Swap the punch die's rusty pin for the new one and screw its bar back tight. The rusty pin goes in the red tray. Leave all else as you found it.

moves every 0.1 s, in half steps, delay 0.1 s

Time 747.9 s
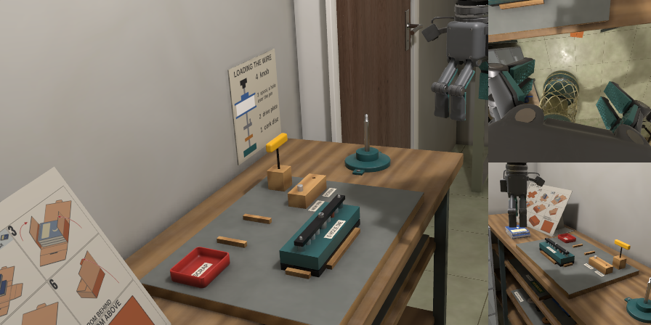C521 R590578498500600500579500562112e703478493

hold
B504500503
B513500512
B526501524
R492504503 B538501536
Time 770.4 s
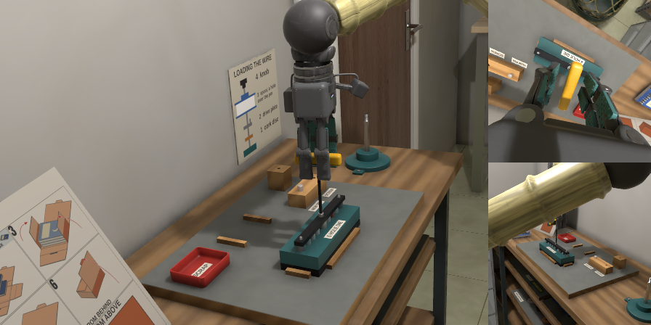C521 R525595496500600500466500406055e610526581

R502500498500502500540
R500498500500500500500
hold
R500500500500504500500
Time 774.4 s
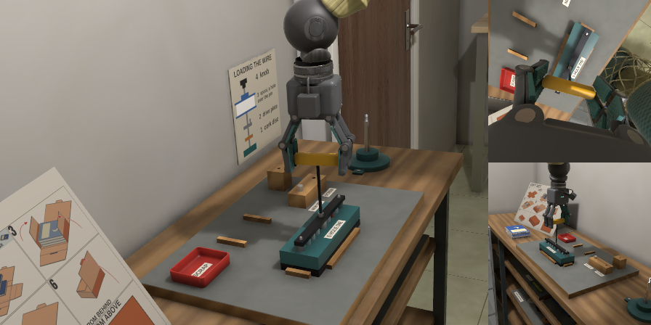C521 R525595496500600500594500465079e623466501

R500500500500496500490
R500502500500474500500
R500502500500444500500e502514561
R500502500500418498500
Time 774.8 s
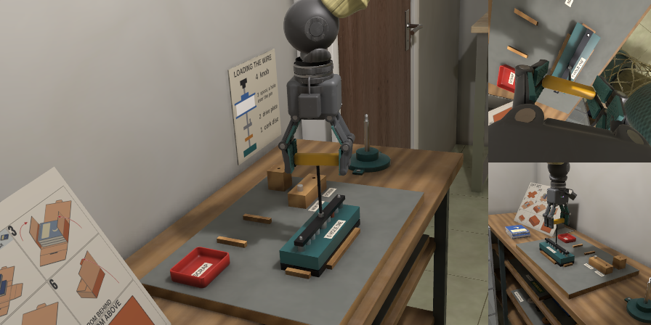C521 R525595496500600500597500474079e623466504

R502502500500400498500e499532608
R502502500500392500500
R502502500500390500500e496546612
R502502500500390498500
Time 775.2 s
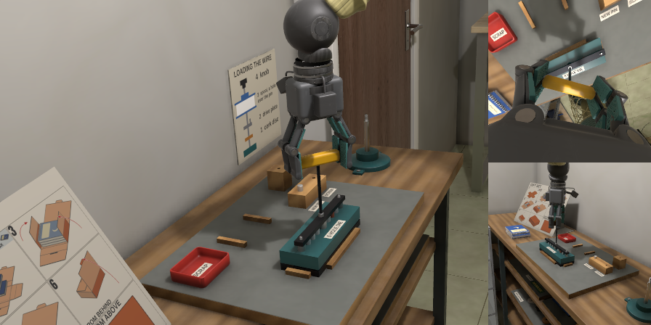C521 R525595496500600501590500543079e623472524

R500502500500390498500
R500502500500390498500e487558593
R502502500500390498500
R502504502498390498500e487562581
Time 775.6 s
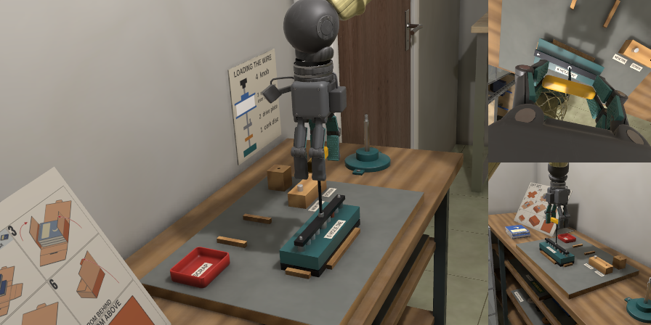C521 R525595496500600501529499596079e622483545

R500504500500390500500e486564575
R500504500500390500500
R500504500500390498500e483560559
R500504500500390498500
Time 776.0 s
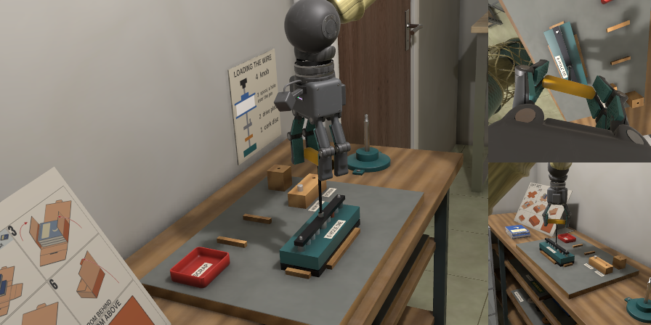C521 R526595496500600501449499586079e619496560

R500502498500390500500e482558550
R500502498500390500500
R500502498498390498500e482556539
R500502498498392498500
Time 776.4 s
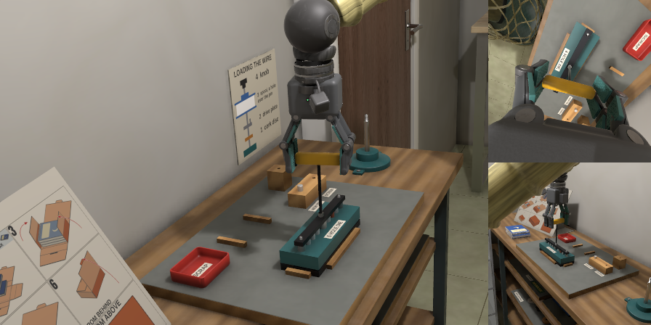C521 R525595496500600501402499520079e615508571

R500502498500392500509e483554533
R502502498500390500500
R500502498500392498500e484550527
R500502498500408498500
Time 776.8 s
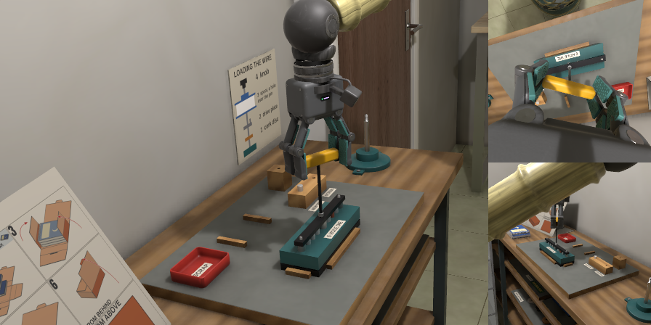C521 R525595496500600500419500441079e612519578

R500502498500430500500
R500502498500454500500
R502500498500474500500
hold
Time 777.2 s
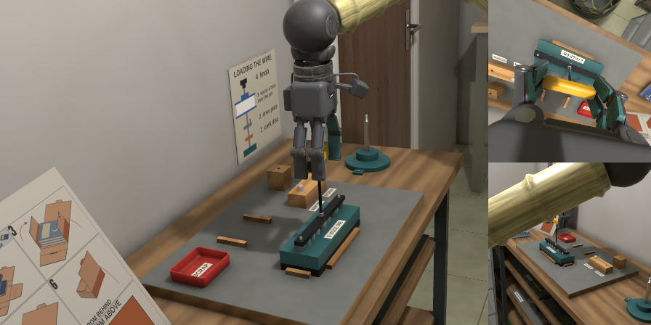C521 R525595496500600501462501408080e610525581

R500500500498498500530
hold
hold
R500500498
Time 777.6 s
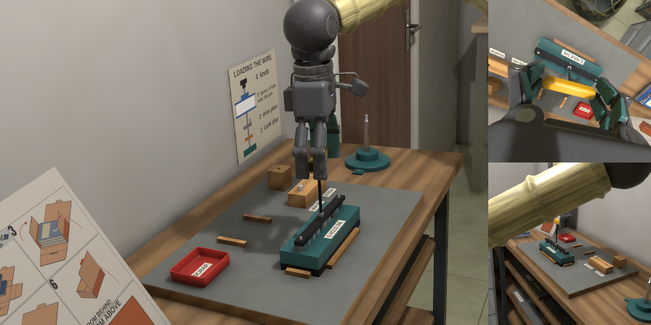C521 R525595496500600500466500406098e610526581

R500500498500504500500e496504501
R500500500500526500500e500496498
R500500500500552500500
R500500498500578500500e510468484
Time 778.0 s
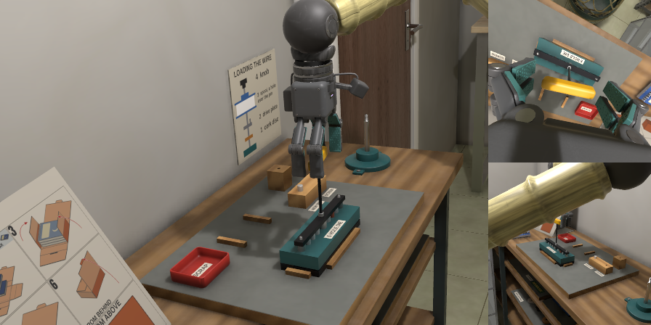C521 R525595496500600500458500409110e610526581

R500498498500594500500
R500500500500600500500e512458476
R500498500500602500500
R500498500500602500500e514456471
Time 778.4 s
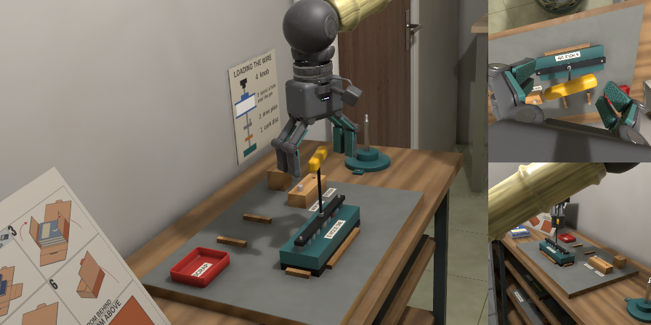C521 R525595496500600500411500454110e613517577

R500498498500602500500
R500500500500604500500e513454466
R502500500500604500500
R500500500500602500500e514450459
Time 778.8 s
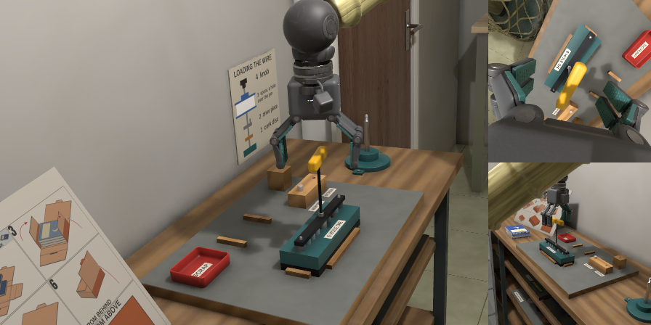C521 R525595496500600500405500530110e616507570

R500498498500602500500
R500498498500602500500e512450451
R500498500500602500500
R500500500500602500500e511450444
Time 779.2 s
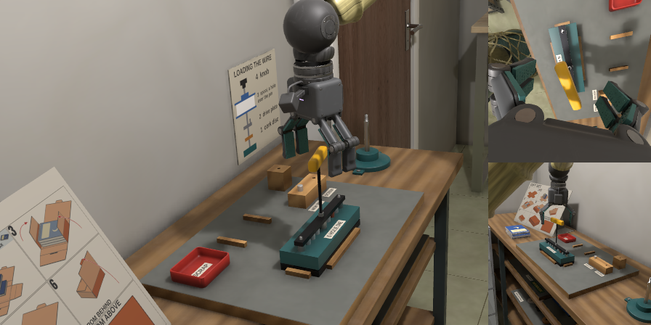C521 R525595496500600500454500589110e619496560

R500498498500602500500
R500498498500602500500e511448431
R500498500500602500500
R500500500500600500500
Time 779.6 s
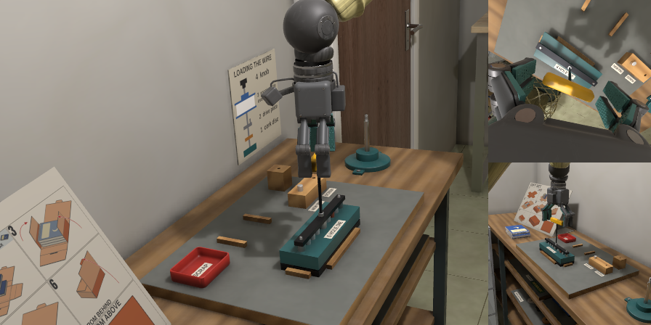C521 R525595496500600500529500596110e622484546

R500500500500600500500e507454416
R500498498500602500500
R500498500500602500500e504460408
R500498500500602500500
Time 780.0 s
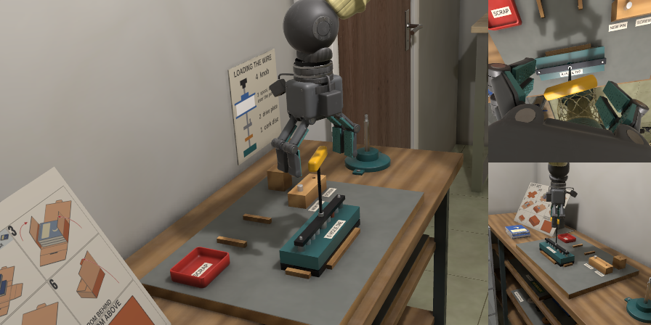C521 R525595496500600500588500548110e623474527

R500500500500598500500e501472405
R500500498500580500500
R500500500500556500500
R500498500500530500500
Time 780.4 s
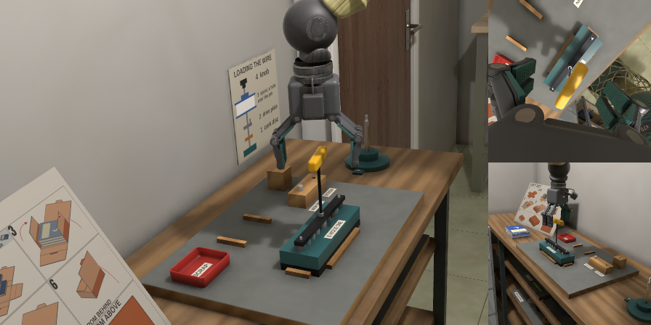C521 R525595496500600500598500479110e623467508

hold
R500500500
hold
R500500500500500500460
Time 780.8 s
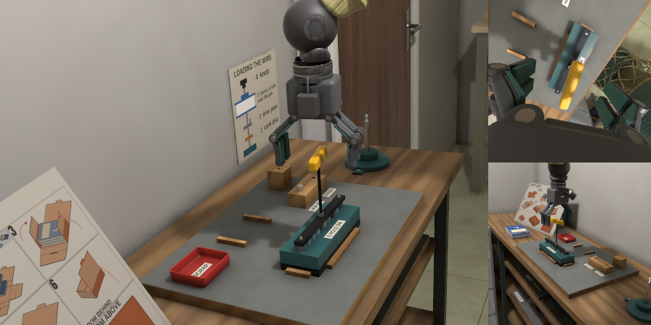C521 R525595496500600500594500465110e623467503

R500500500500500500460
R500500500500500500460
R500500500500498500460
R500500498500498500460
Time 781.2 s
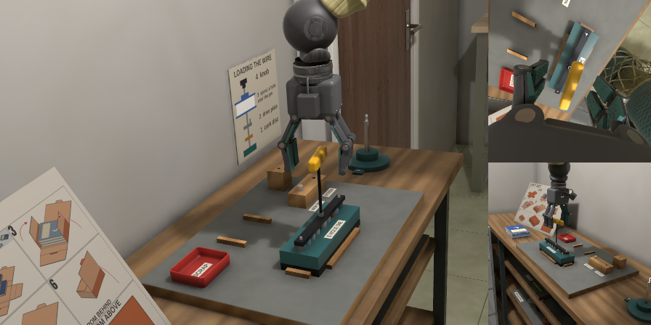C521 R525595496500600500594500465071e623467503

R500498498500500500460
R500498500500500500463
hold
R500500500500496500500
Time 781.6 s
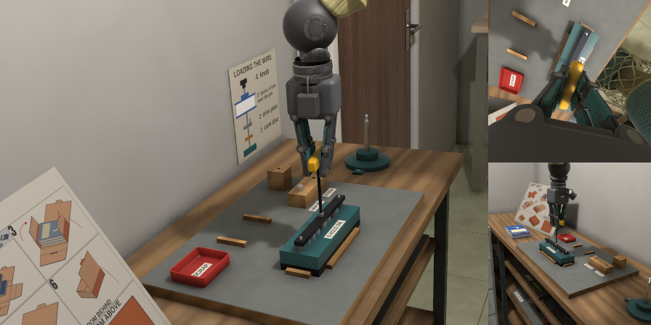C521 R525595496500600500594500466015e623467503

R502502500500474500500e501506530
R502502500502446500500
R500502500500418500500e500522587
R500502500500398500500
